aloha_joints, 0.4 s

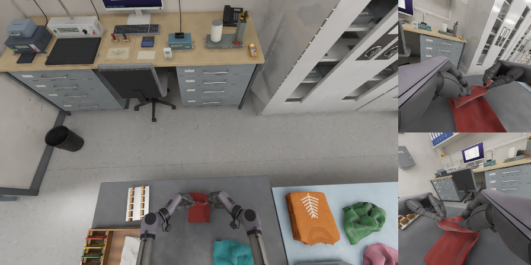R joints -33 -2 101 72 -49 -36, 220 -49 884, -6 79 -61, 99 15 9, 0, tips 14 40 125, 21 51 126, 5 52 126, -12 43 56, -28 40 51. L joints -33 -4 100 73 -49 -37, 220 34 882, -6 -81 -59, -99 13 -9, 0, tips 14 -39 126, 21 -48 125, 5 -50 127, -12 -43 56, -28 -40 51. Torso joints 663. Base. Camera 220 -2 1753, 41 -1 -91, -3 -100 0
[-0.570, -0.075, 1.743, 1.266, -0.850, -0.652, 0.00, 0.014, -0.039, 0.126, 0.021, -0.048, 0.125, 0.005, -0.050, 0.127, -0.012, -0.043, 0.056, -0.028, -0.040, 0.051, -0.577, -0.043, 1.770, 1.250, -0.850, -0.628, 0.00, 0.014, 0.040, 0.125, 0.021, 0.051, 0.126, 0.005, 0.052, 0.126, -0.012, 0.043, 0.056, -0.028, 0.040, 0.051, 0.663, 0.000, 0.000, 0.000]

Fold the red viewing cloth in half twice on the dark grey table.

[-0.591, -0.031, 1.671, 1.475, -0.836, -0.886, 0.00, 0.018, -0.068, 0.114, 0.020, -0.036, 0.119, 0.005, -0.036, 0.118, -0.012, -0.043, 0.056, -0.027, -0.040, 0.052, -0.602, -0.002, 1.703, 1.453, -0.827, -0.863, 0.00, 0.018, 0.067, 0.113, 0.020, 0.036, 0.120, 0.005, 0.040, 0.119, -0.012, 0.043, 0.056, -0.027, 0.040, 0.051, 0.663, 0.000, 0.000, 0.000]
